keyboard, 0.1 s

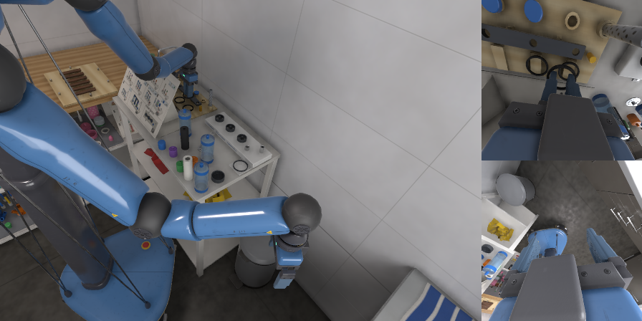R 162 663 295, 0 100 0, 4 0 -100, 94. L -184 837 1255, -3 100 -2, 63 1 -78, 21. Base. Camera 931, 8 72 69, 99 -11 0

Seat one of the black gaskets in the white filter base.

L> z2
